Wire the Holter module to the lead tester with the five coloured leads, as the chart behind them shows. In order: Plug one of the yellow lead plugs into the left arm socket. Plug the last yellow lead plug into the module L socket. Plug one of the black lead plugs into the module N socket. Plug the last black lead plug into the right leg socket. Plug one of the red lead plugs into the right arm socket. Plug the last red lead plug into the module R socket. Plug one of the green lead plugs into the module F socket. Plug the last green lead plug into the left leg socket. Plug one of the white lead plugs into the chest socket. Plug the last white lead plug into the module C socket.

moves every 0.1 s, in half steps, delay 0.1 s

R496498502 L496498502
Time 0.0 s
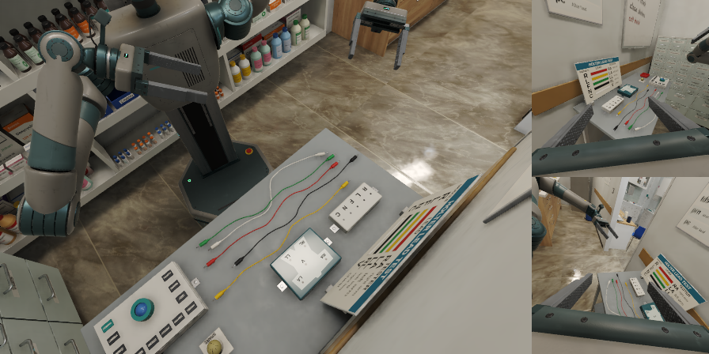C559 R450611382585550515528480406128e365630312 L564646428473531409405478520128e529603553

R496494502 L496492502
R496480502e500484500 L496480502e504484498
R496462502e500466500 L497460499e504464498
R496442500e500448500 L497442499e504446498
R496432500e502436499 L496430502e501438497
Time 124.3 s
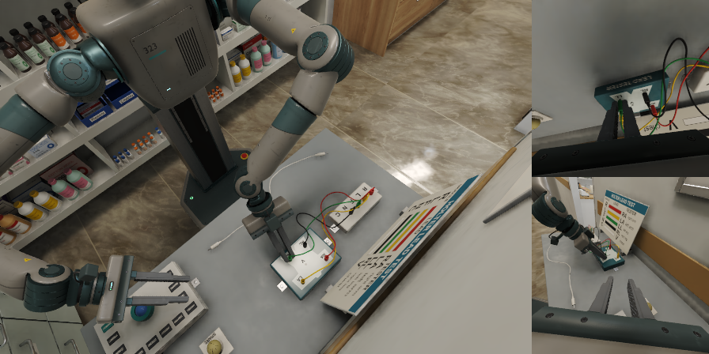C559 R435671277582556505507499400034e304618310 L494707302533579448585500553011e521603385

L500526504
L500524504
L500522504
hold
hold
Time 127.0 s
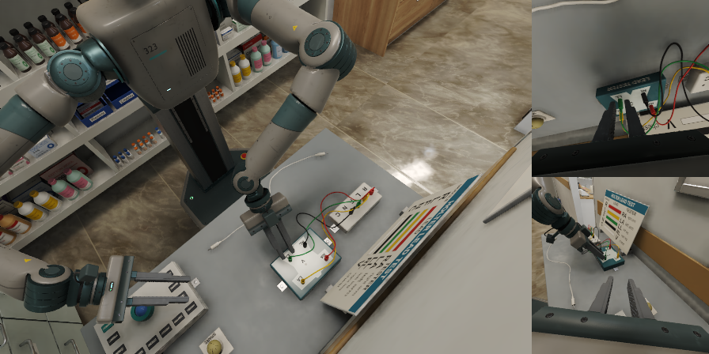C559 R435671277582556505507499400034e304618310 L492704305532579448585500553021e522600386

L465426549505488518500
L463434546506478529505
L458446537509470540500e523470524
L457458531512464550500e529488526
L455474527513460556500e533508526
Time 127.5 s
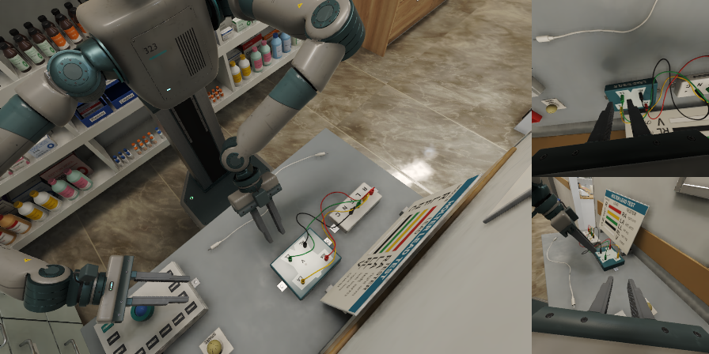C559 R435671277582556505507499400034e304618310 L485690314526584453578510561031e526590390

L455488525514458558500
L455504525515458560500
L455514525515458560503
L454518524512458559500
L453520522512458559500
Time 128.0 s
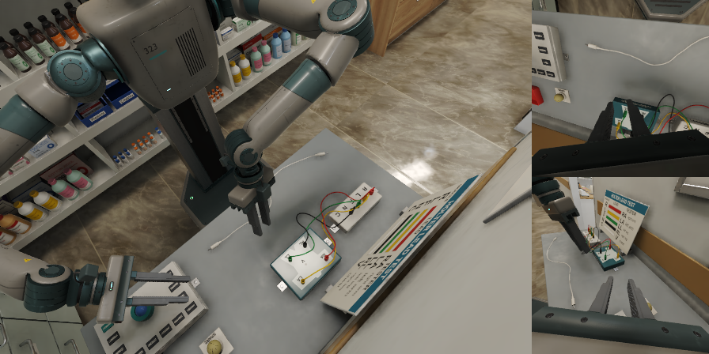C559 R435671277582556505507499400034e304618310 L475688319502594466549529582033e533595396

L453520522512458559500
L453520522512458559500
L455518521512458559500
L455518521512456559500
L455518521515458560500e530584545
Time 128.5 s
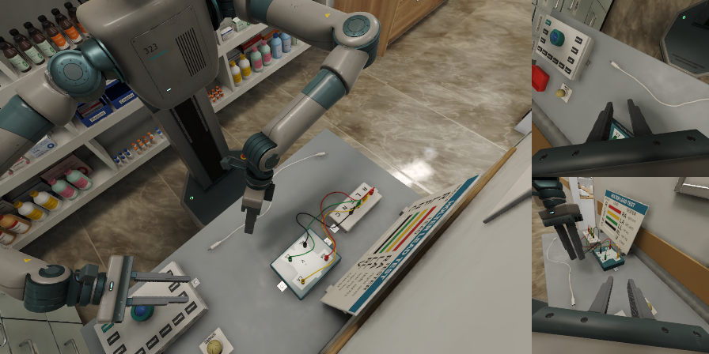C559 R435671277582556505507499400034e304618310 L466693323473591470509534594034e541610403

L454516519515458560500
L455516518512458559500
L454514516512458559500
L457516517511458557500
L459518512512460554500
